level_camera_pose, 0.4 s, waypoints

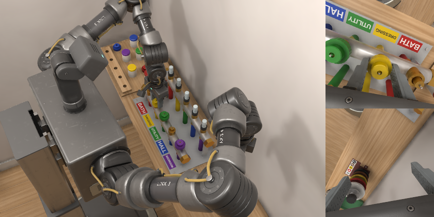R 206 1035 564, 0 100 0, 34 0 94, 110. L -38 1301 978, 0 100 0, -55 0 83, 40. Base. Camera 1422, -1 81 59, 100 1 0
R552759391500600500534500594110 L491825495500600500445500583040 B500500500

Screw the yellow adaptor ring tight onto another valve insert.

L491825495500600500444500583055
